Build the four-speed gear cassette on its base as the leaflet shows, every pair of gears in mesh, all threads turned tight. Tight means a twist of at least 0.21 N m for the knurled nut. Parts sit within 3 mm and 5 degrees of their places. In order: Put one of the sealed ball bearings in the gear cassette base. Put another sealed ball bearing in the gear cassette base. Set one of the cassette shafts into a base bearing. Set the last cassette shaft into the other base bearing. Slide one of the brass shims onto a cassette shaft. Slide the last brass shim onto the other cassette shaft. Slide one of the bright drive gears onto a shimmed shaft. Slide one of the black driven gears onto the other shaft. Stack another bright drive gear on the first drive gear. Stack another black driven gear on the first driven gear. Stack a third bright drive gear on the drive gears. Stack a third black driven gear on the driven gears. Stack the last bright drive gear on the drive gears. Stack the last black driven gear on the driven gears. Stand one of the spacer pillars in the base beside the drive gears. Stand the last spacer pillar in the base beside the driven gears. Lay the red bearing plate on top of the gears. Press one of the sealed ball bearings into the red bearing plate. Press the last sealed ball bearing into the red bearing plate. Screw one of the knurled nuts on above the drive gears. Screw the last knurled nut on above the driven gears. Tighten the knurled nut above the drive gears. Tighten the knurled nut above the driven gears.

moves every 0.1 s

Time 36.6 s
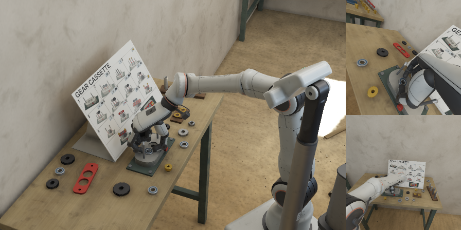C538 R477805582498599488401497485015t524540655i525589657m509564590r486560581l469559573e584707537

Rt501508498i502492497
Rt501508497
Rl500501500
hold
Rt500506498i500494497
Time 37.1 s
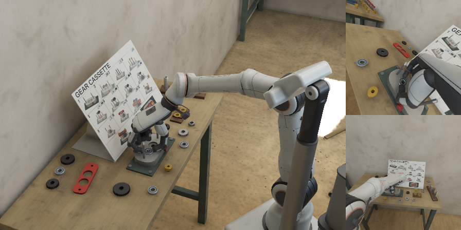C538 R477805582498599488401497485015t524540655i525589657m509564589r485561580l469560573e584707537

Rt500502499i500498499l500499500
Rt500499500i500501500
R501499500t500498500
R501497500t500497500i500502500l501500500
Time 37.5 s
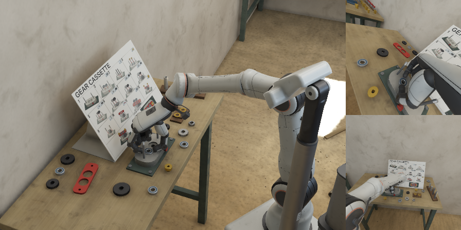C538 R477805582499599488401497485017t524539654i525590657m509564589r485561579l468559572e584707537

R501492500t500497500i500503500
R503485501500499500500t499496500i499507500m500499505r500499502l501500502
R511476505500495500500t500499500m500498510r501497509l501497507
R520470510501492500500i499503499m500498511r500498506l501498505
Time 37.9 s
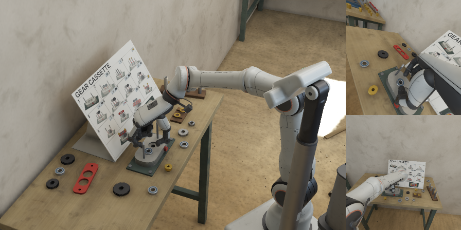C538 R480797584499599488402497480022t524536654i524597657m509562597r486559585l469557577e586707537

R531471515501491500500m500500509r501496506l501498507
R540477520501490500500m500500506r500497505l501499506
R545488523501489499500l501499504
R545501523500489499500m500500502r500500503l501500502
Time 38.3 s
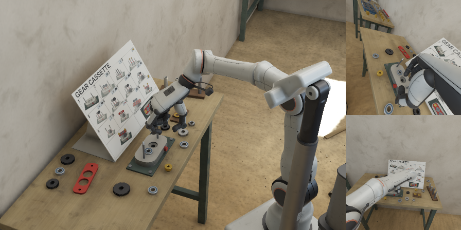C538 R497790592499600490406496466022t524536654i524597656m509561605r486556591l469555583e590706535

R541517521500488498500r500501502
R533531518500489498500r500501502
R522540512501490498500l500500501
R513540506501491498500r500501501
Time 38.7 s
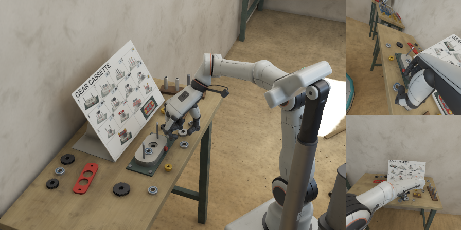C538 R509803599501600491413497451022t524536654i524597656m509562605r486557593l470556585e588707541

R506530502501494498500
R502518501500497499500
R501507499
hold
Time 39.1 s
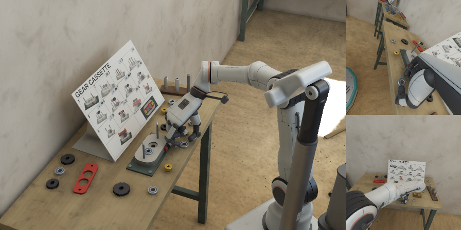C538 R510810599503600491415498448022t524536654i524597656m509562605r486557594l470556585e585709546

R500499499
hold
hold
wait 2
R501503499t500505500i500495500
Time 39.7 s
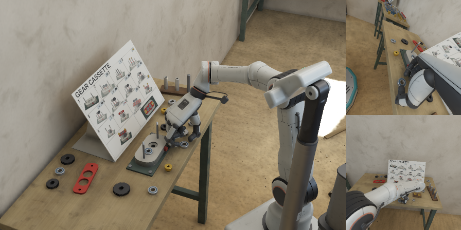C538 R510810599503600491415498448022t524536654i524597656m509562605r486557594l470556585e585709546

R501505499
R501504499i500495500
Rt500502500i500495500
hold
Rt500498500i500499500
